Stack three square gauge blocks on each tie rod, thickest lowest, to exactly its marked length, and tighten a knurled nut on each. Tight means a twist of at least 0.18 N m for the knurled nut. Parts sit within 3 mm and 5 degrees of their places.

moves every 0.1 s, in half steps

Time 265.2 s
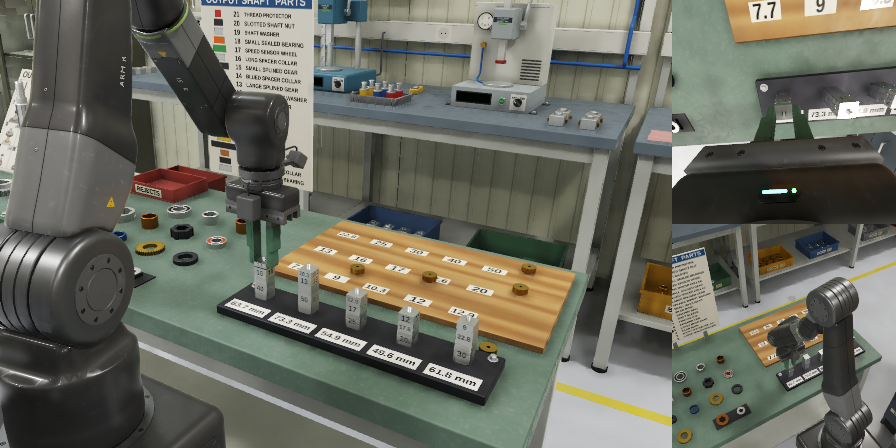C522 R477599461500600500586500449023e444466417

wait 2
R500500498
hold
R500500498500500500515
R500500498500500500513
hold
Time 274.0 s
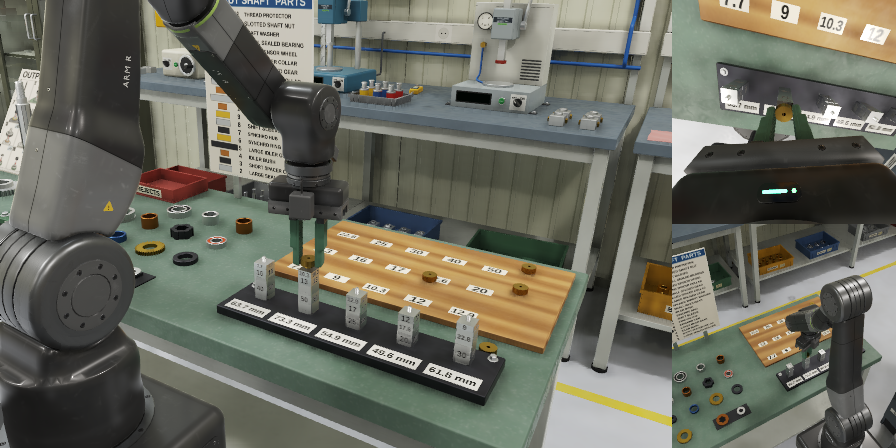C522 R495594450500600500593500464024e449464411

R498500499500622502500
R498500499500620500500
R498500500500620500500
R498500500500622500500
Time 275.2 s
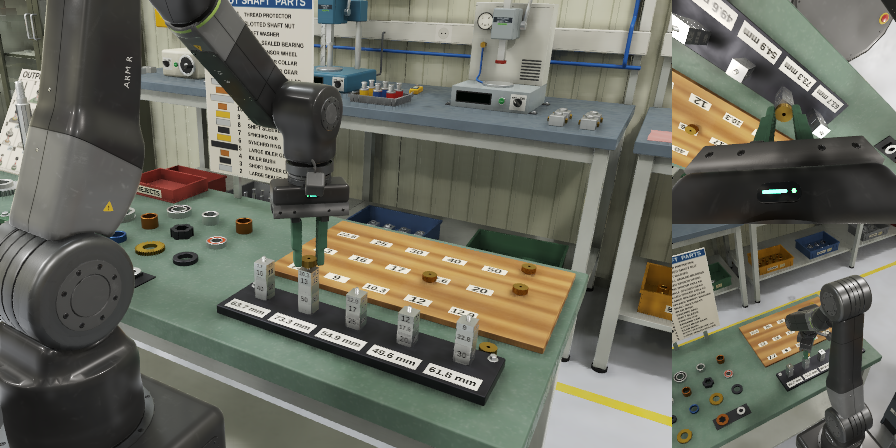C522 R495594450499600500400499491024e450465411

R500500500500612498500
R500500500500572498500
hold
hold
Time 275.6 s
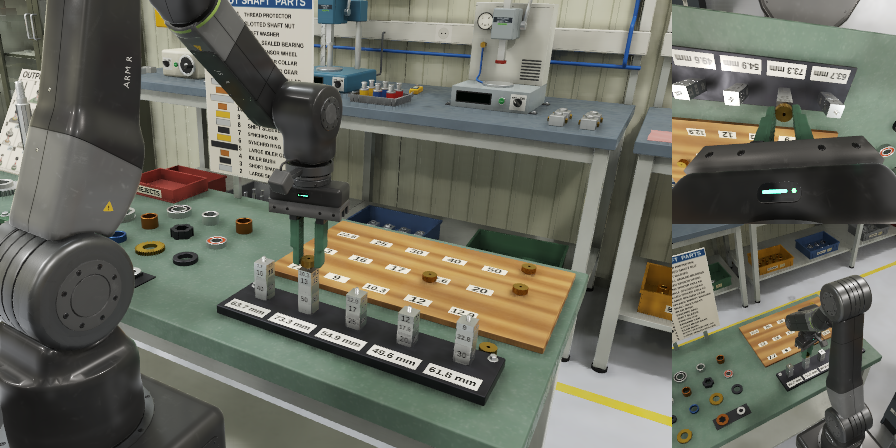C522 R495594450500600500406500533024e450465411

hold
R500500500500500500514
R500500500500500500509
hold
hold
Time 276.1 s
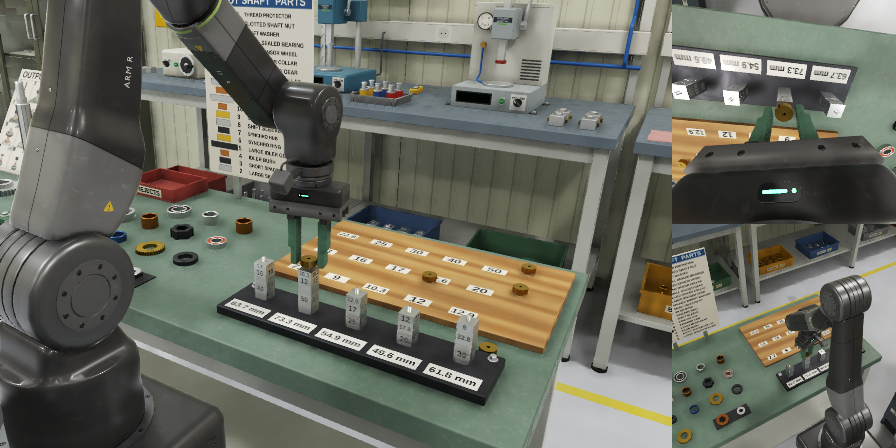C522 R495594451500600500406500533033e450465412

R500500498500474500500
R498500499500430500500
R498498499500398500500
R500498500502388500500
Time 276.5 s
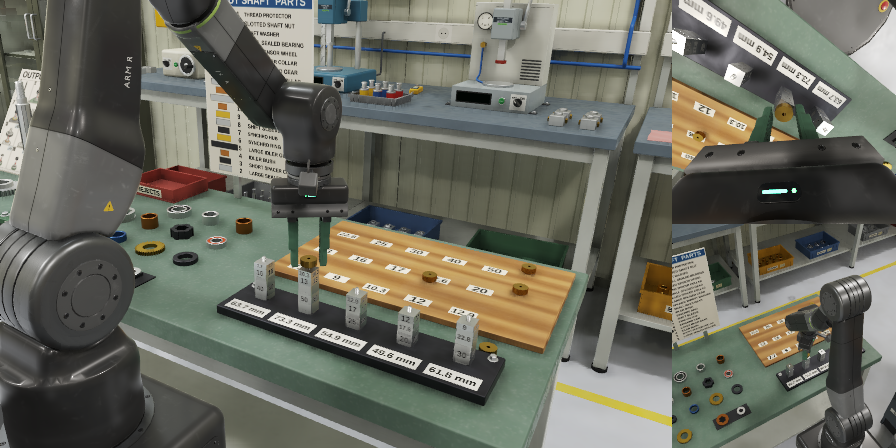C522 R495594451500600500402500479033e450465412

R500500500502386500500
R500500498500386500500
R500498498500386500500
R500498498500386500500
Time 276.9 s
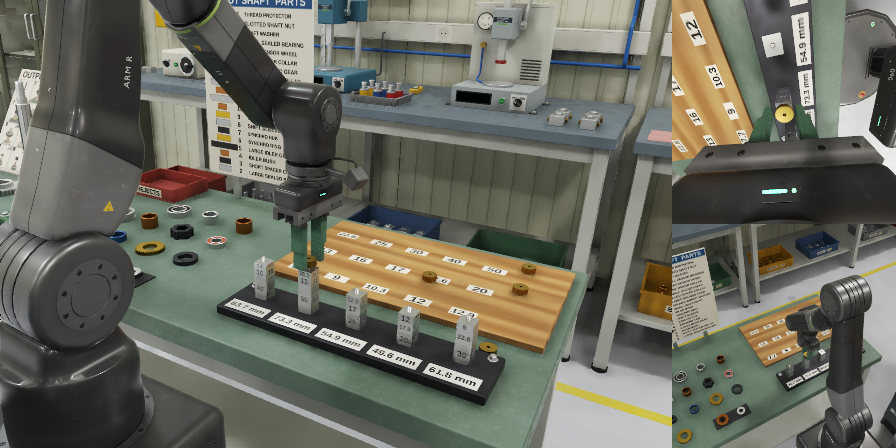C522 R495594451500600500450500413033e450465411

R498500499500386500500
R498500500500386500500
R500498500500386500500
R500498498500386500500
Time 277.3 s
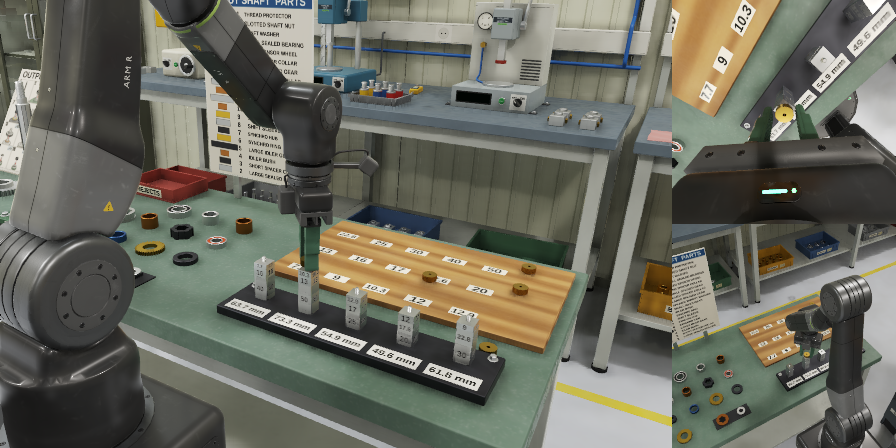C522 R495594451500600500532500405033e450465411

R500500498500386500500
R500500498500384500500
R500500500500384500500
R498498500500386500500
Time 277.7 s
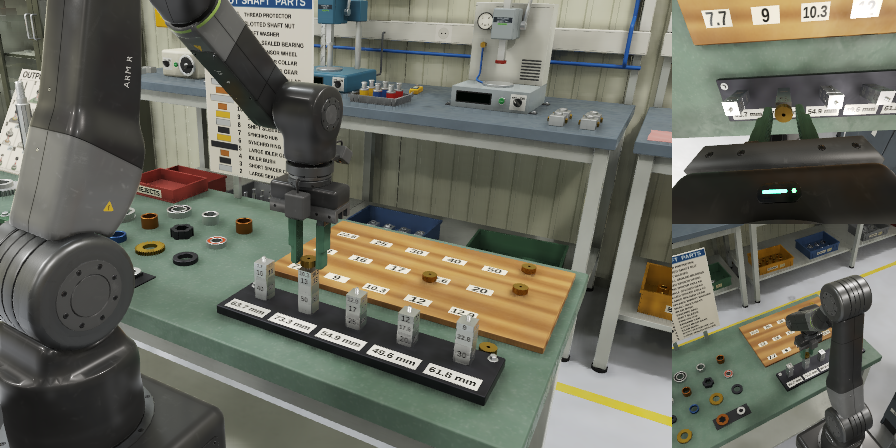C522 R495594450500600500592500462033e450465411

R498498500500386500500
R500498498500386500500
R500500498500386500500
R500500498500386500500
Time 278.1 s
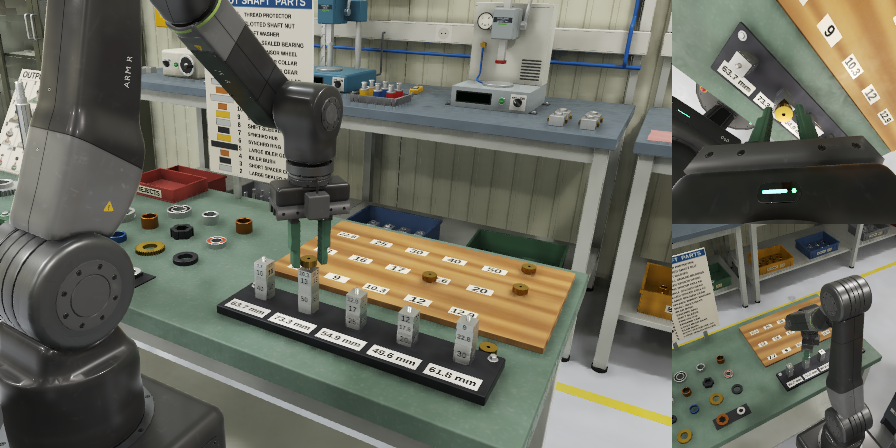C522 R495594450499600500590501544033e450465411

R500500500500386500500
R500498500502386500500
R498498499502386500500
R498498499500386500500
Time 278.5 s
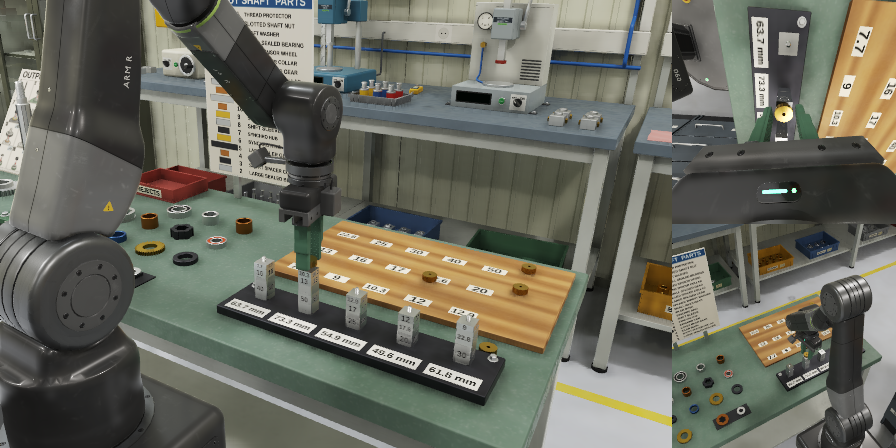C522 R495593450500600500527500596033e450465411

R500500498500386500500
R500500500500386500500
R500500498500412500468
R498498500500456500500
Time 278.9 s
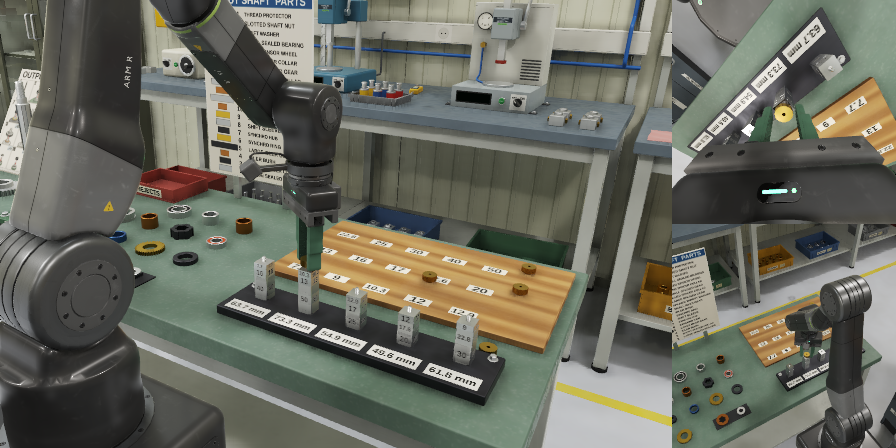C522 R495594450500600499458500591033e450465411

hold
R500500498
R500500500502500500500
hold
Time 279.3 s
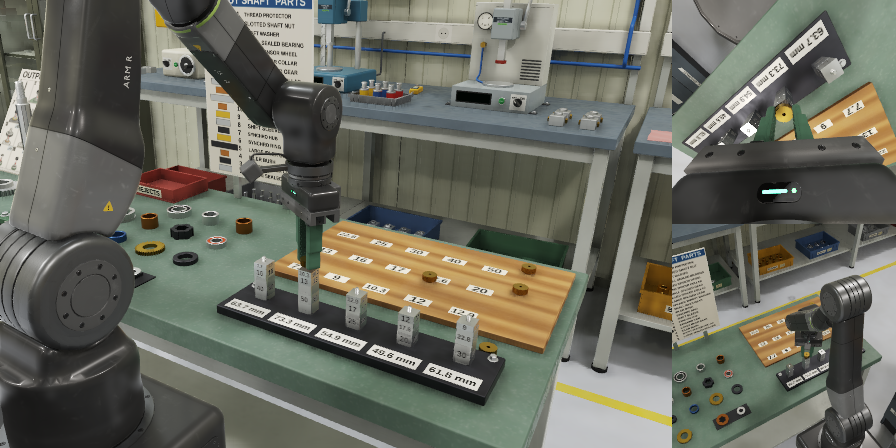C522 R495594450500600500456500590024e450465411

R500500500500526500500
R500500500500570500500
R500500500500602500500
R500500500500614500500
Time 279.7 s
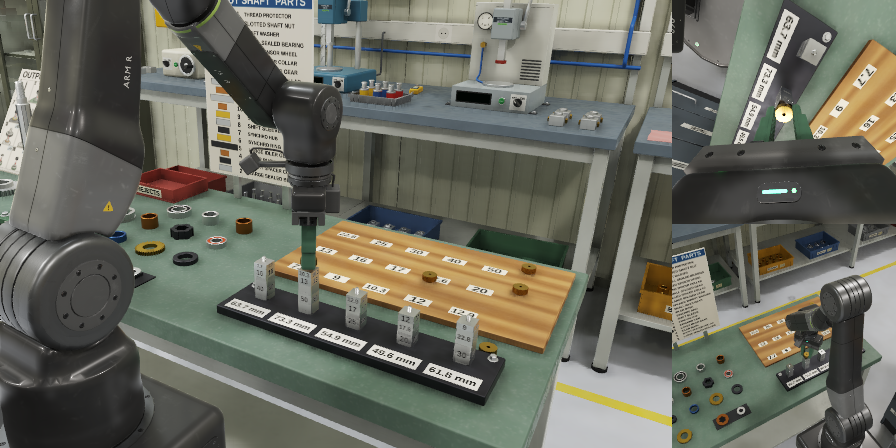C522 R495594450499600500509500600024e450465411

R500500500500614498500
R500500500500614500500
R500500500500614500500
R500500498500614500500
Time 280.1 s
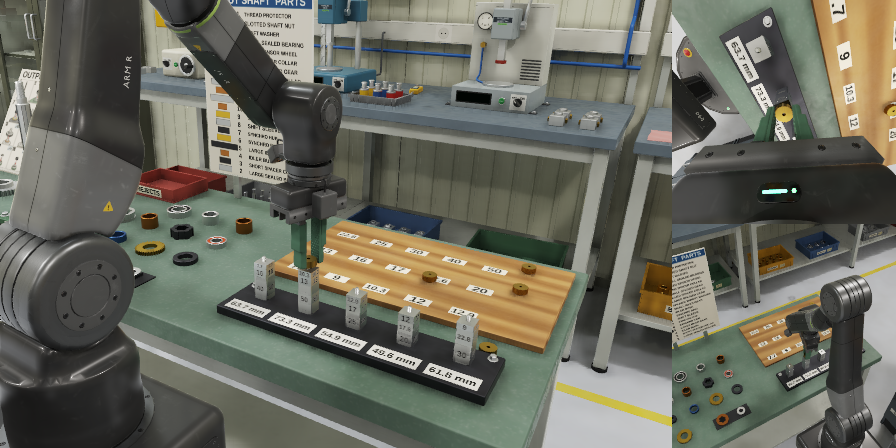C522 R495594450500600500581500559024e450465411

R500500498500614500500
R500500498500616500500
R500500498500616500500
R500500498498614500500
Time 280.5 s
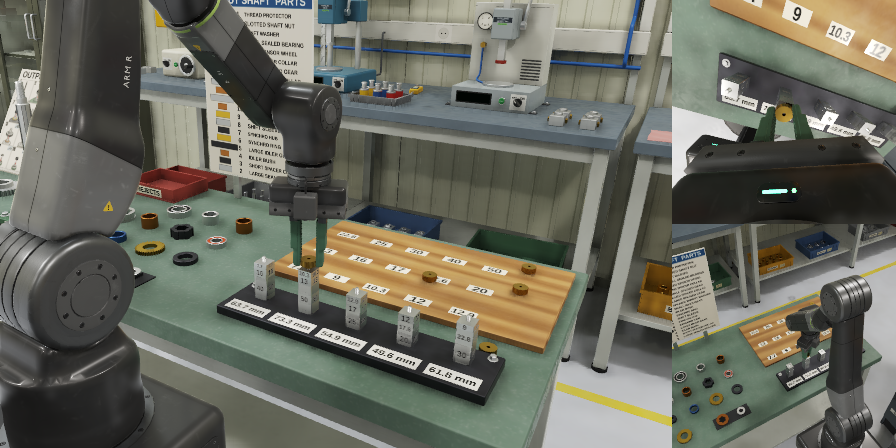C522 R495594450500600500598500478024e450465411

R500500498498614500500
R500500498500614500500
R500500498500614500500
R500500498500614500500
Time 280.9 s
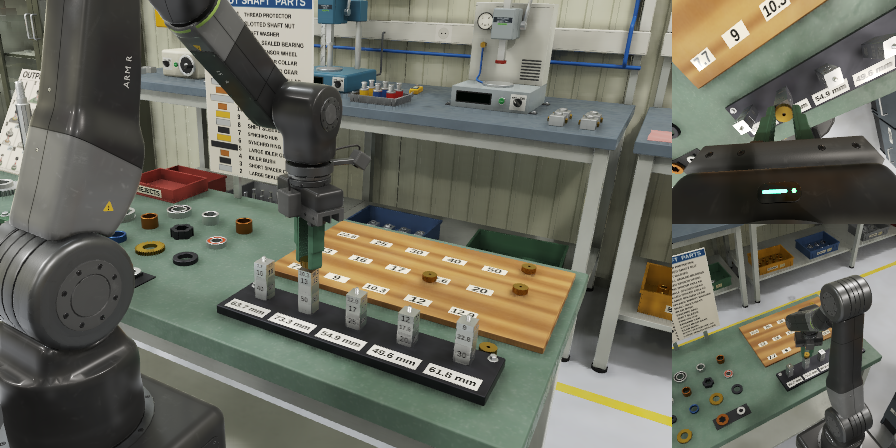C522 R495594450500600500549500413024e450465411

R500500498500614500500
R500500498500614500500
R500500500500616500500
R500500500500616500500
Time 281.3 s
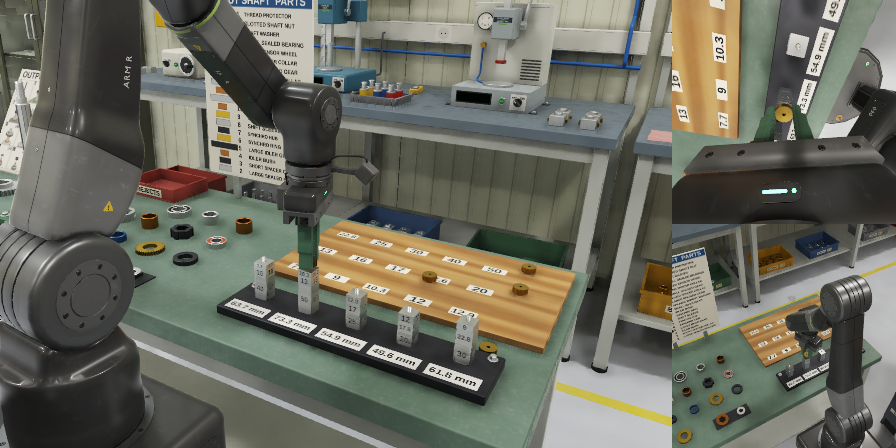C522 R495594450500600500466500406024e450465411

R500500500500614500500
R500500500500614500500
R500500500500614500500
R500500500500614500500
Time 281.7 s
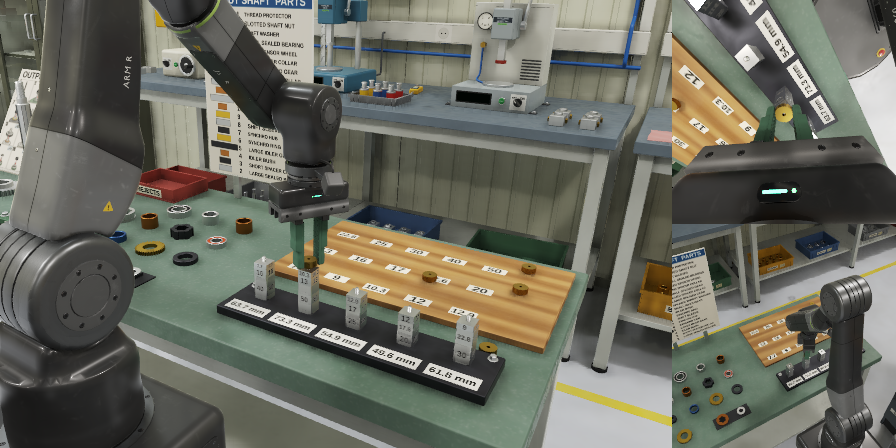C522 R495594450500600500407500462024e450465411

R500500500500614500500
R500500500500614500500
R500500500500590500500
R500500500500546500500
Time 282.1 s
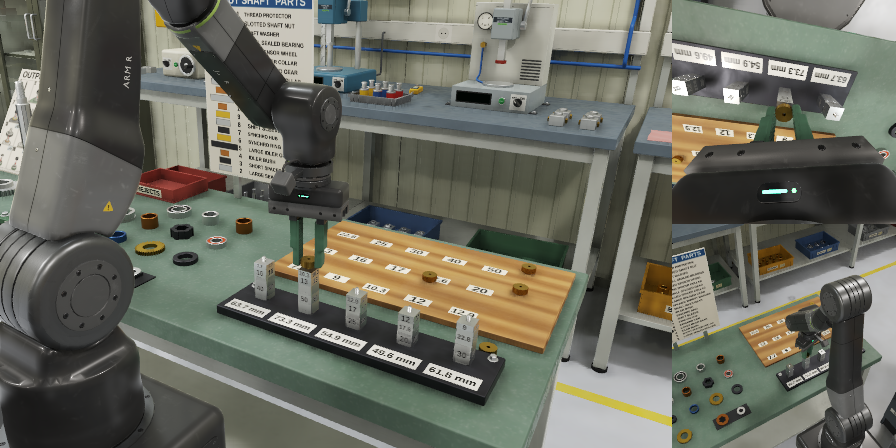C522 R495594450500600500405500532024e450465411

hold
hold
R500500500500498500515
R500500500500498500509
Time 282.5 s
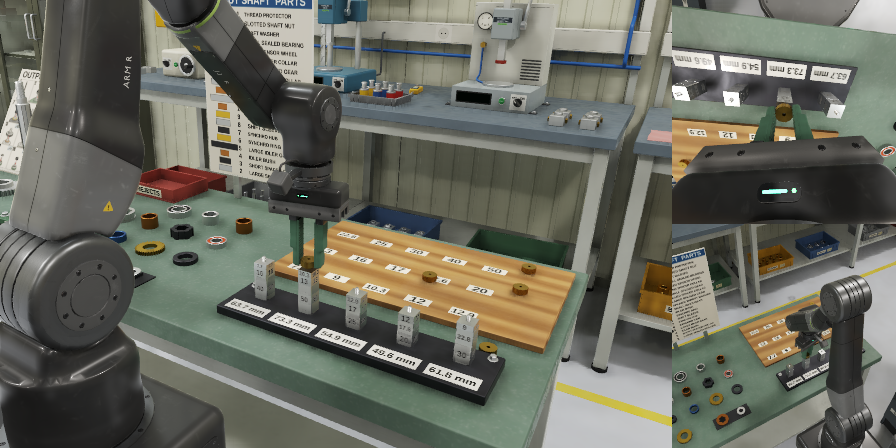C522 R495594450500600500406500533024e450465411

hold
hold
hold
hold
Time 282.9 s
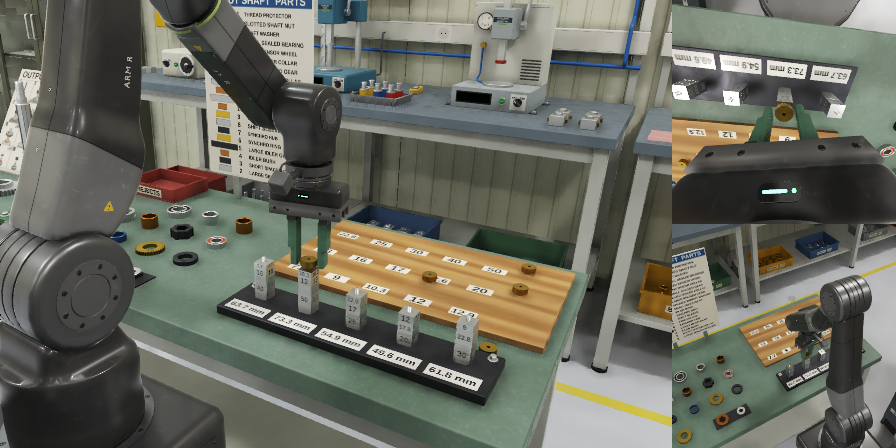C522 R495594451500600500406500533033e450465411

R498498499500494500500
R498498499500454500500
R500500498500410500500
R500500498500390500500
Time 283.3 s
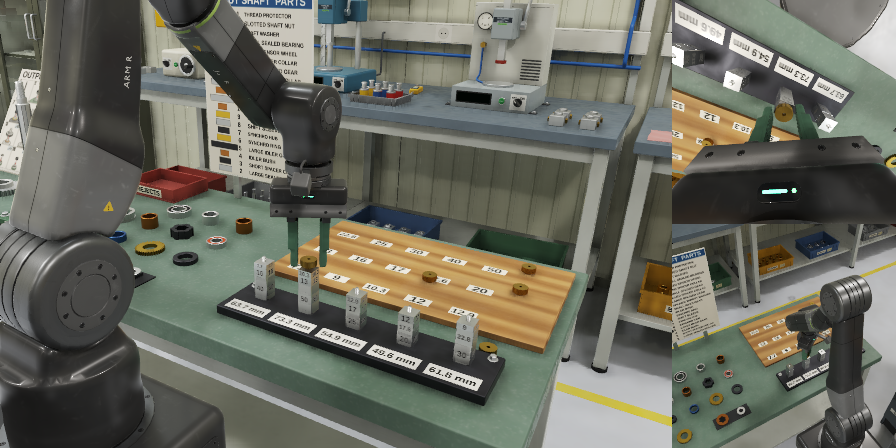C522 R495594450500600500401500490033e450465411

R500500500500386500500
R500498500500386500500
R500498500500386500500
R498498499500386500500
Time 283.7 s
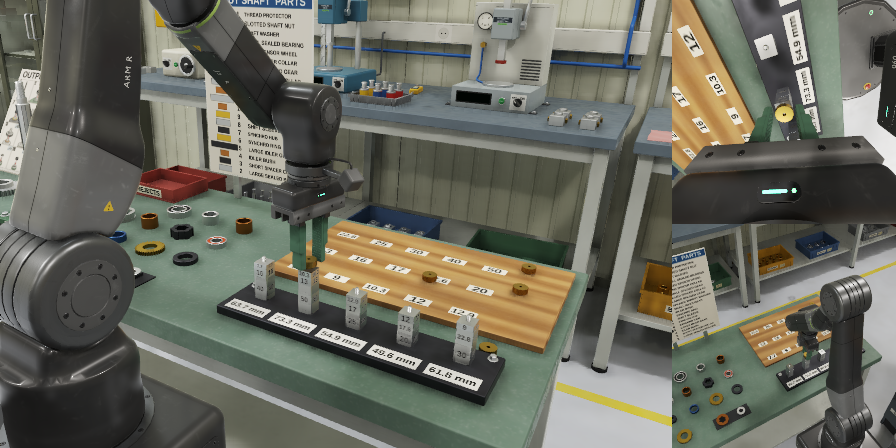C522 R495594451500600500441500419033e450465411

R498500499500386500500
R500500498500386500500
R500500500500386500500
R500500500500386500500
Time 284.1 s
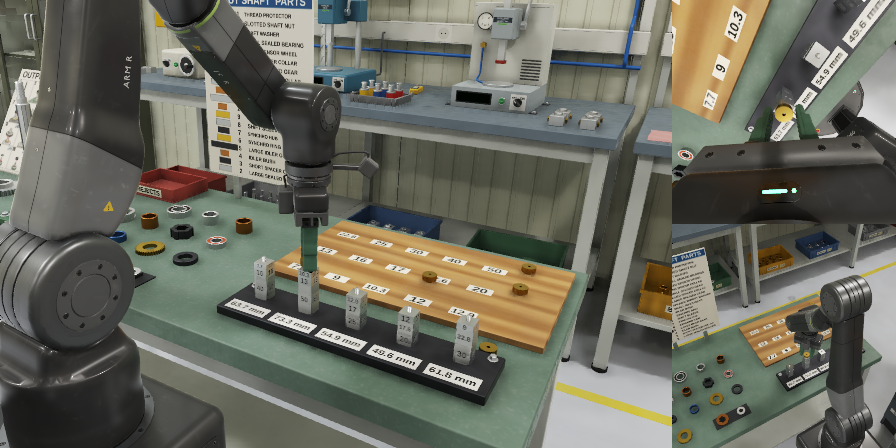C522 R495594451500600500522500402033e450465411

R500500498500386500500
R500498498500386500500
R498498499500386500500
R498498500500386500500
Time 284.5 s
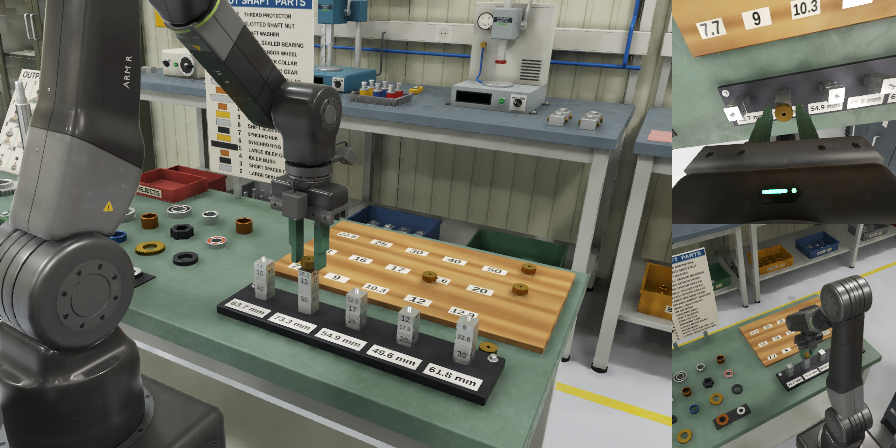C522 R495594450500600500587500451033e450465411

R500500500500386500500
R500500500500386500500
R500500498500386500500
R500498498500384500500
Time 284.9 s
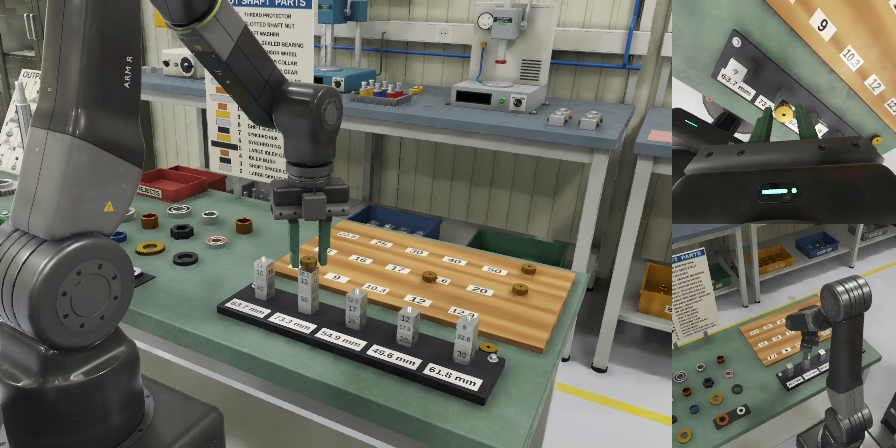C522 R495594450499600500594500533033e450465411

R500500498500384498500
R500500500500386498500
R498500500500386500500
R498498500500386500500
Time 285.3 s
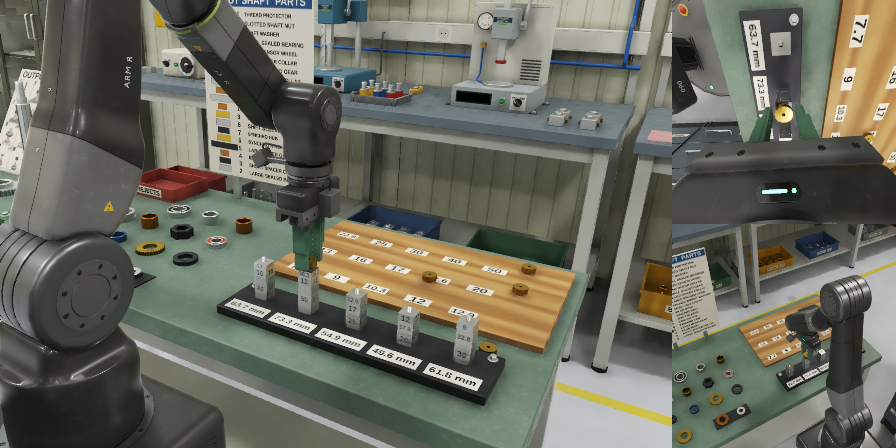C522 R495594451500600500537500593033e450465412

R500498498500386500500
R500498498500386500500
R500500498500394500468
R500500500500432500500
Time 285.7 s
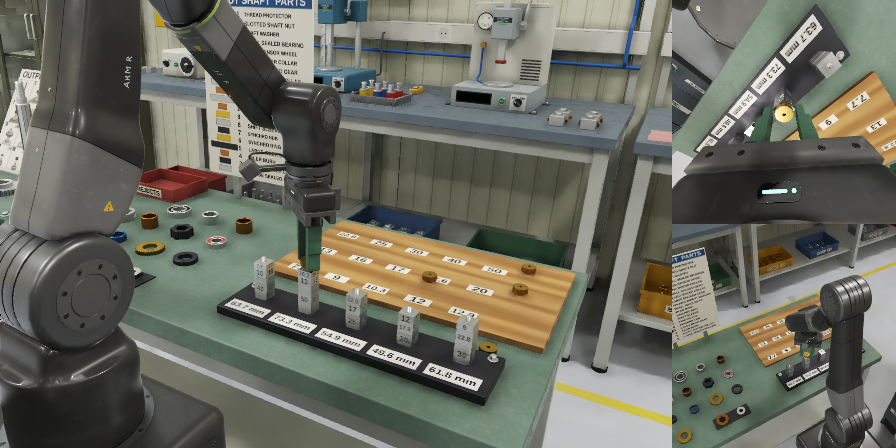C522 R495594450500600500461500592033e450465411

hold
hold
hold
hold
R498500499500508500500
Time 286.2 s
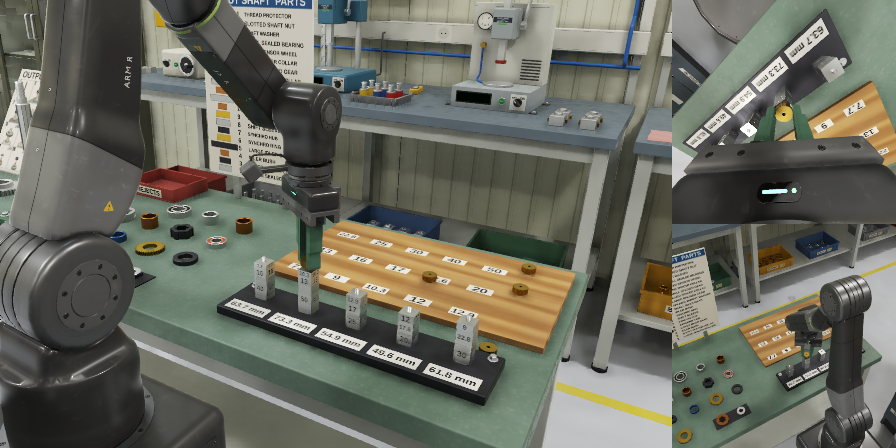C522 R495594450500600500457500590024e450465412

R498500499500546500500
R498500499500590500500
R498500499500610500500
R498500499502614500500
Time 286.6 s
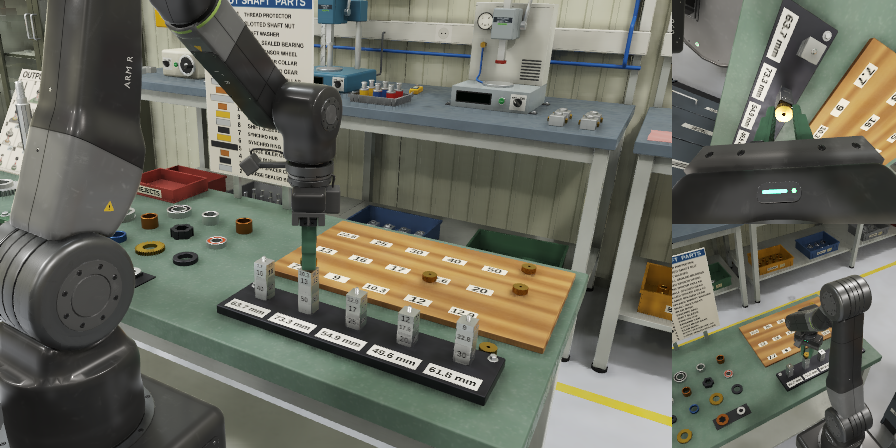C522 R495594450500600500510500600024e450465412

R498500499500614500500
R498500500500614500500
R498500500500614500500
R498500500500616500500
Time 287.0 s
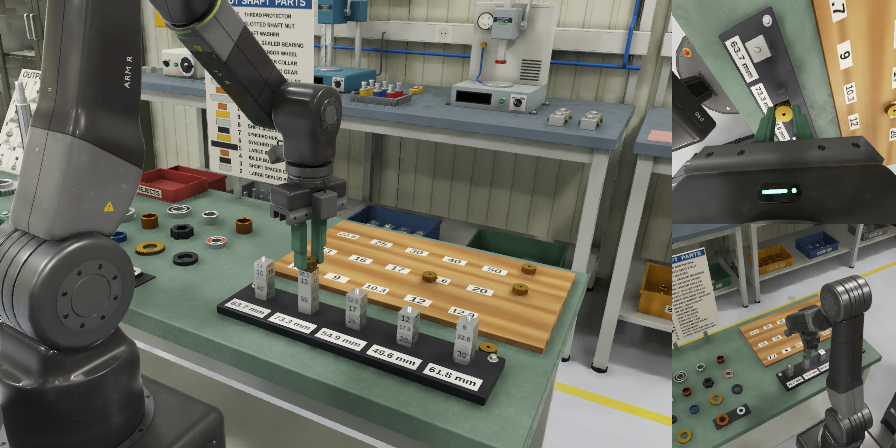C522 R495594450500600500581500559024e450465411

R498500500500616500500
R498500500500614500500
R500500500500614500500
R500500500500614500500
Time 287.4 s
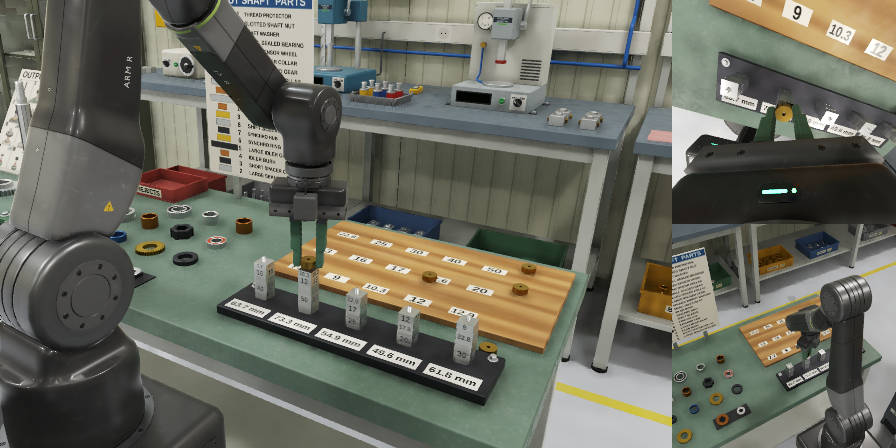C522 R495594450500600500598500478024e450465411

R500500500500614500500
R500500500500614500500
R500500500500614500500
R500500500500614500500
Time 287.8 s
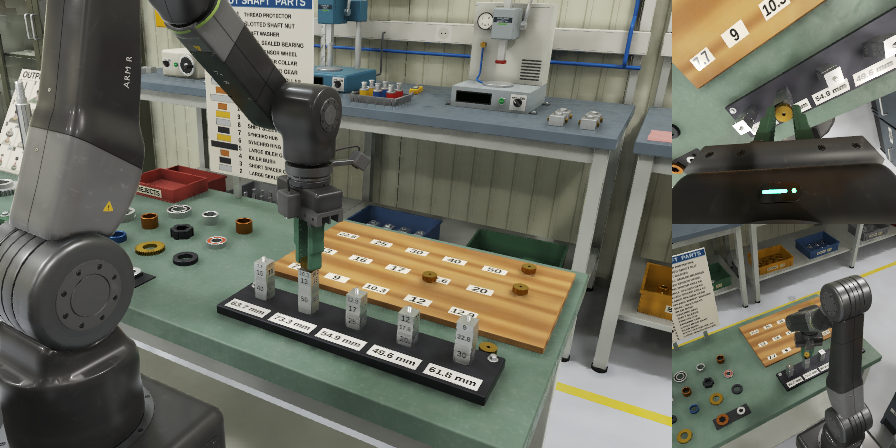C522 R495594450500600500549500413024e450465411

R500500500500614500500
R500500500500614500500
R500500500500616500500
R500500500500616500500
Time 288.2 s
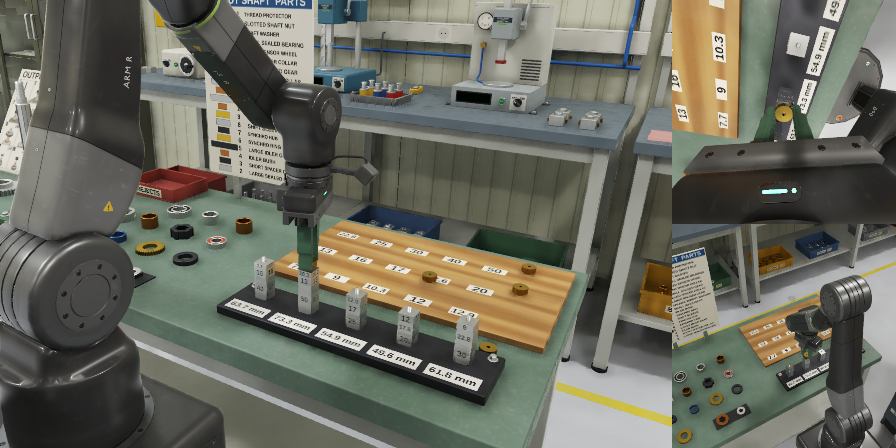C522 R495594450500600500466500406024e450465411

R500500498500614500500
R500500498500614500500
R500500498500614500500
R500500498500614500500
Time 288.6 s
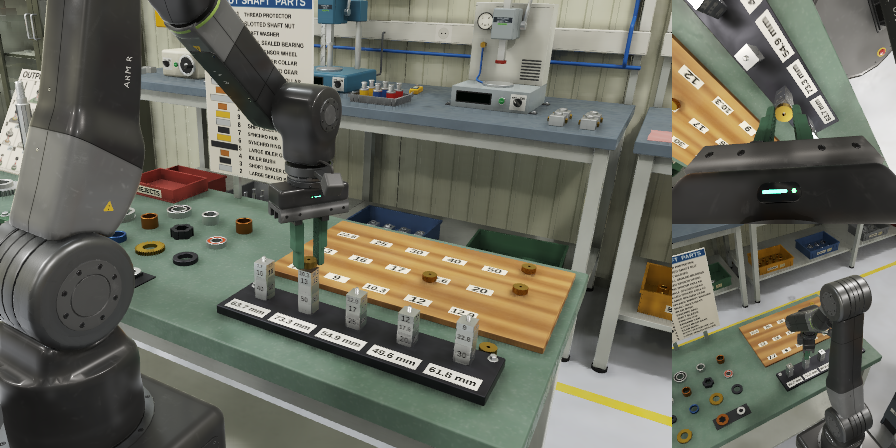C522 R495594451500600500407500463024e450465411

R500500498500614500500
R500500498500606500500
R500500498500568500500
R500500498500526500500
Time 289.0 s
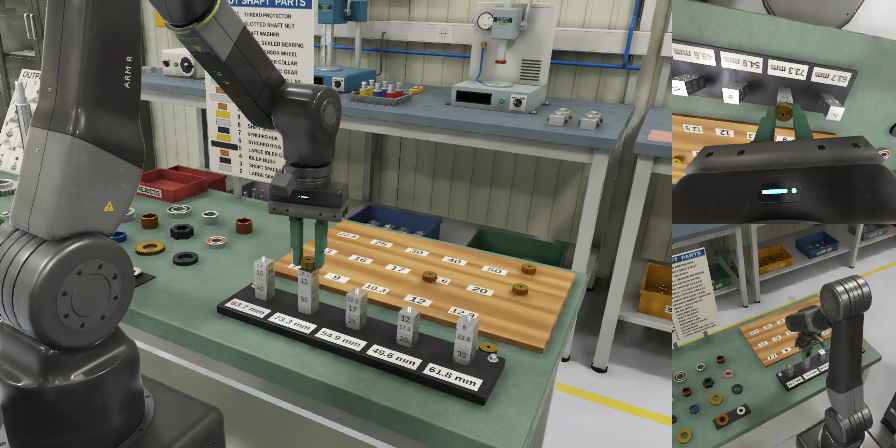C522 R495594451500600500405500532024e450465411

hold
hold
R500498498500500500514
R500498498500500500509
hold
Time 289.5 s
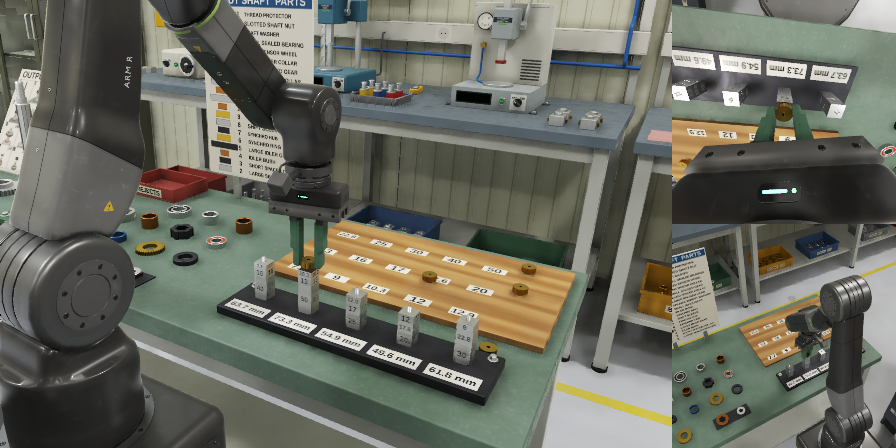C522 R495594451500600500406500534024e450465411

hold
hold
hold
R498500500500492500500
R498500500500452500500
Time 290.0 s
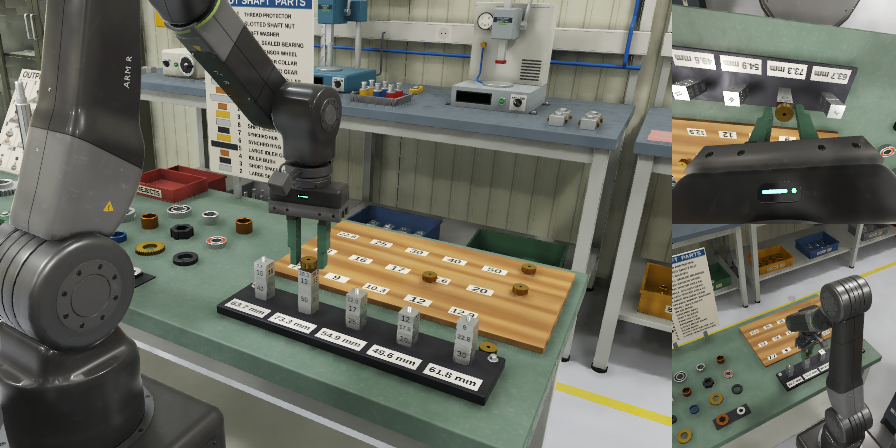C522 R495594450500600500405500532033e450465411

R500500500500410500500
R500500498500390500500
R500500498500386500500
R500498498500386500500
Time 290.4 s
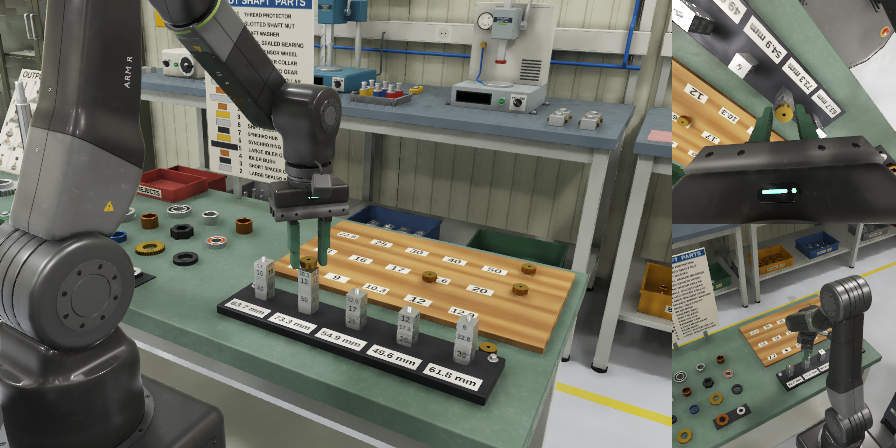C522 R495594450500600500409500459033e450465411

R500498500500386500500
R498500500500386500500
R498500500500386500500
R500500498500386500500
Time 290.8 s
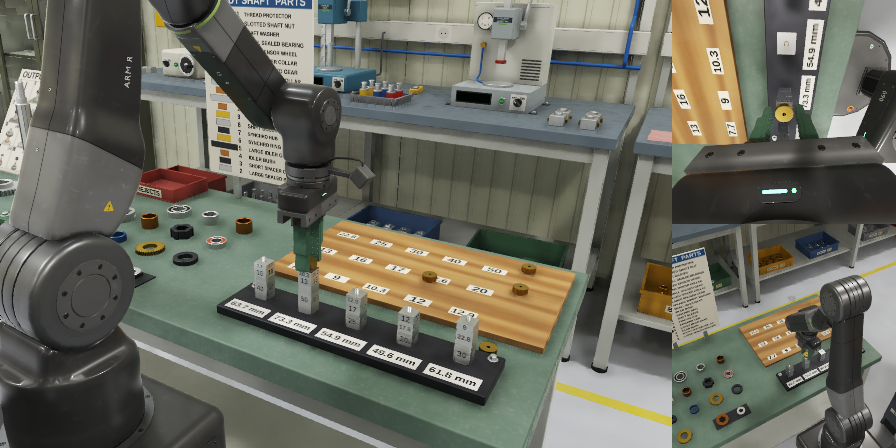C522 R495594451500600500470500405033e450465412

R500498498500386500500
R500498498500386500500
R500498500500386500500
R500500500500386500500
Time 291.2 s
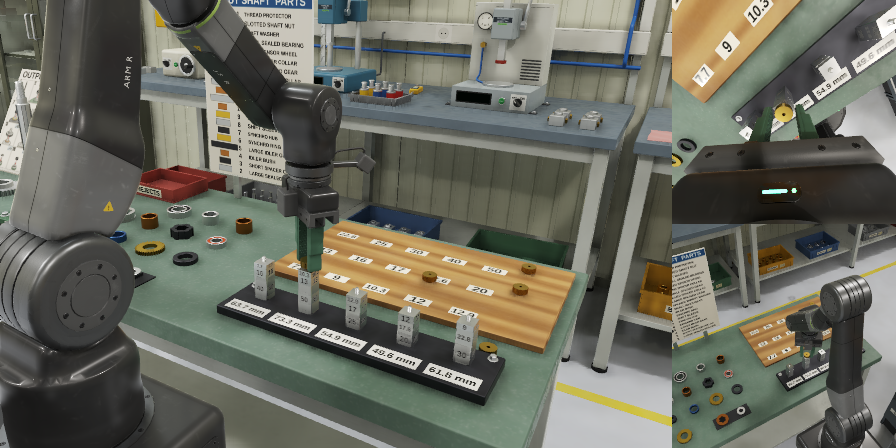C522 R495594450500600500551500414033e450465411

R498500499500386500500
R498500499500386500500
R500500498500386500500
R500500500500386500500
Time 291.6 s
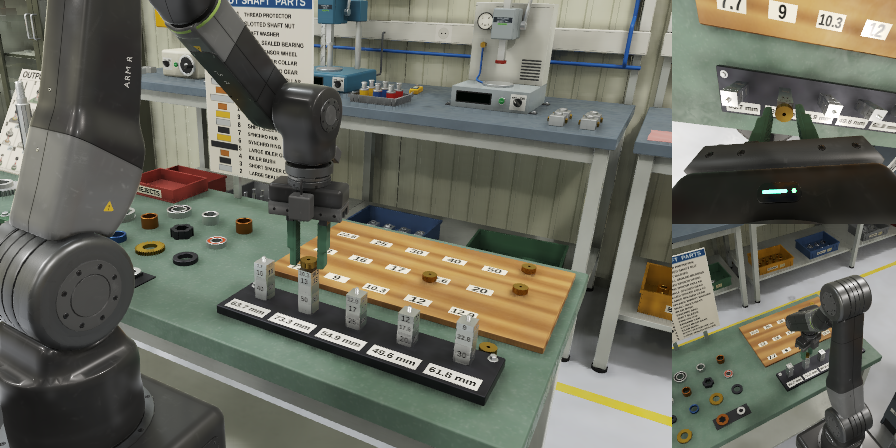C522 R495594450500600500598500481033e450465412

R500498500500386500500
R500498500500386500500
R500498498500386500500
R498500499500386500500
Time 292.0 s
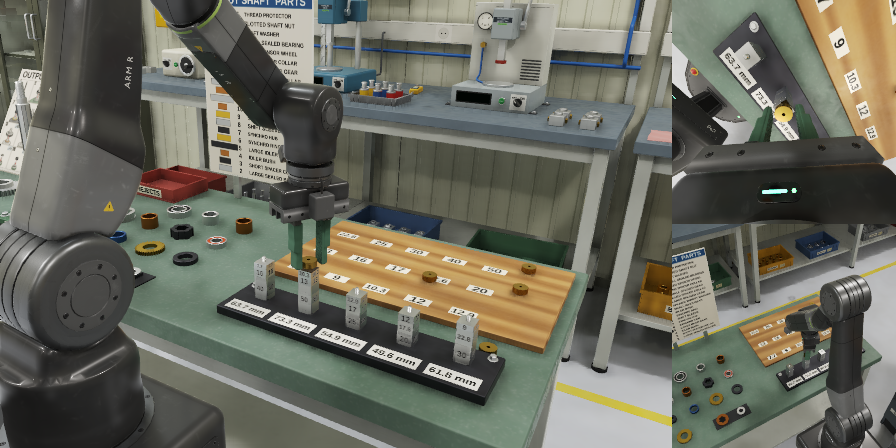C522 R495594450499600500579501561033e450465412

R498500499502386500500
R500500500502386500500
R500498500500386500500
R500498500500384500500
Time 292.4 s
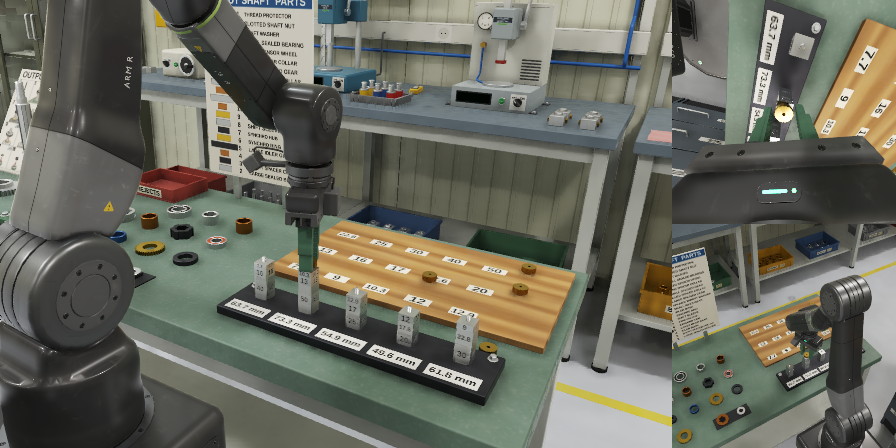C522 R495594450500600500507500600033e450465412

R500500498500392500468
R500500498502434500500
R498500499500476500500
R500498498500496500500
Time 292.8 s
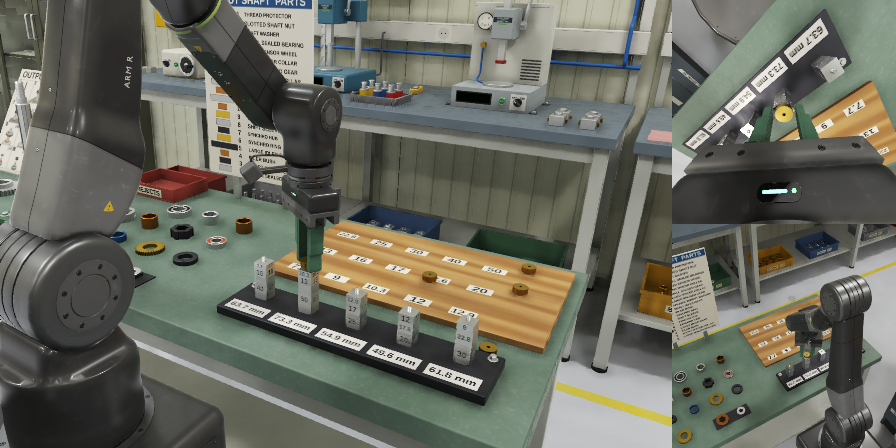C522 R495594450500600500457500590033e450465412

R500498500
hold
R500498500500508500500
R500498500500548500500
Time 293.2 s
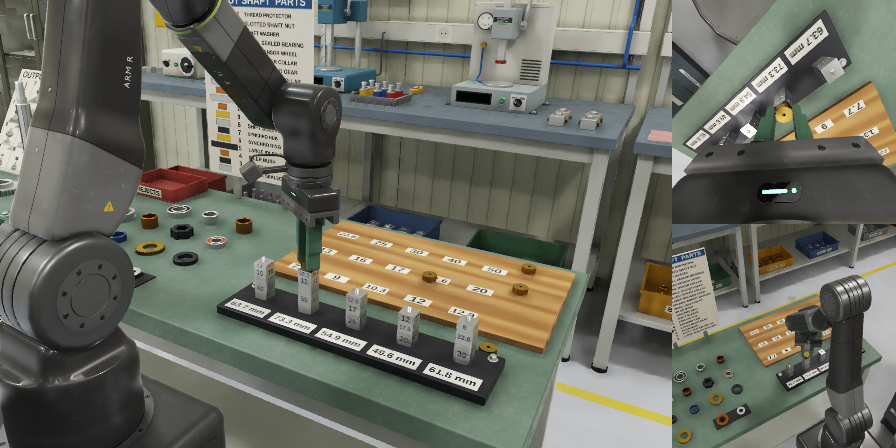C522 R495594450500600500459500591024e450465412

R500498500500590500500
R500498500500610500500
R500498500500614498500
R500498500500614498500
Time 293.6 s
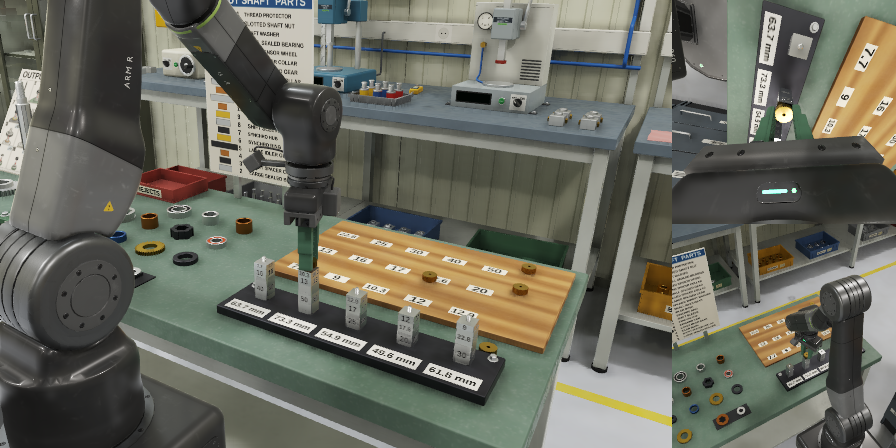C522 R495594450500600500531500595024e450465412

R500498498500614500500
R500500498500614500500
R500500498500614500500
R500498498500614500500
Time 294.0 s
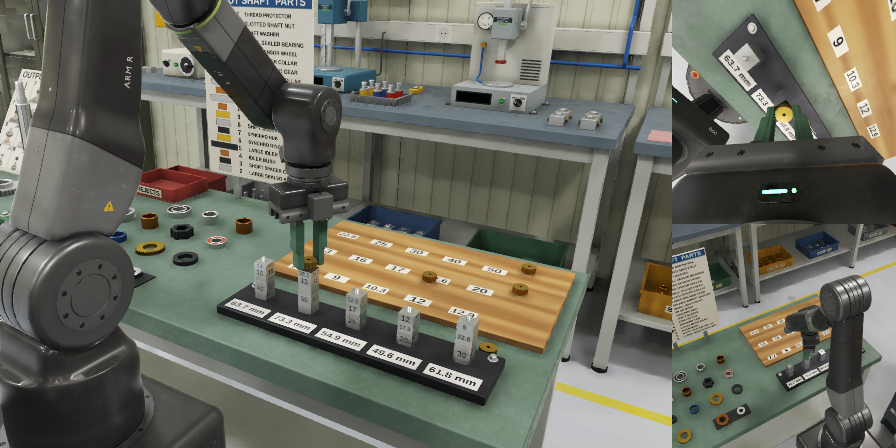C522 R495594451500600500592500540024e450465412

R500498498500614500500
R500498498500614500500
R500498498500614500500
R500500498500614500500
